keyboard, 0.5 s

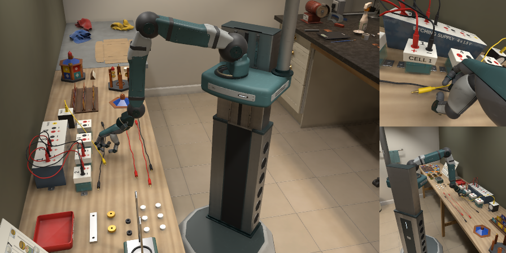R -349 919 1338, -10 94 -33, -95 0 30, 10, tips 18 29 106, 18 65 108, 6 43 74. Base. Camera 947, 1 50 86, 100 -1 0

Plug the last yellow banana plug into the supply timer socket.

> a6 f27 s29 q3 z4 thumb 0 -1 0 index 0 2 0
